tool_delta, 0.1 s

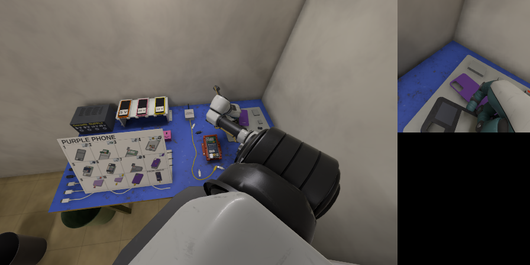R 178 682 601, -8 96 28, 96 0 26, 34, tips 14 13 112, 15 80 113, 7 44 64, -9 41 58, -22 41 52. Base. Head -47 55. Camera 735, 0 82 57, 100 0 0

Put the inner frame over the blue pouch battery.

R474470477499498503485t500506499i501493499m500501498r499501499l500500500 B500500500
